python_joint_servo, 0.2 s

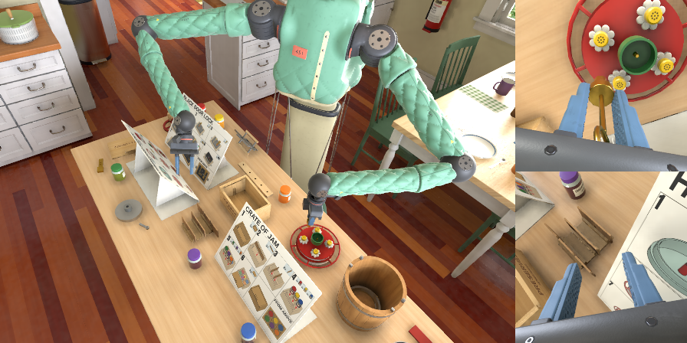R joints 61 74 -93 125 29 -37 -127, 653 -327 998, 61 29 -74, 42 -91 0, 46. L joints 47 53 -74 118 58 -84 -4, 597 221 925, 1 0 -100, 93 38 1, 26. Torso joints 889. Base. Camera 1440 302 2053, -64 -25 -73, -41 91 5
right.servo_j([1.056, 1.287, -1.624, 2.179, 0.501, -0.644, -2.209])
right.gripper.move(0.046)
left.servo_j([0.817, 0.919, -1.296, 2.064, 1.010, -1.472, -0.075])
left.gripper.move(0.026)
torso.move(0.889)
base.move(0.000, 0.000, 0.000)

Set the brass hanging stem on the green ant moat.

right.servo_j([1.058, 1.288, -1.624, 2.180, 0.504, -0.645, -2.210])
left.servo_j([0.821, 0.948, -1.288, 2.030, 1.030, -1.447, -0.042])
left.gripper.move(0.000)
torso.move(0.888)
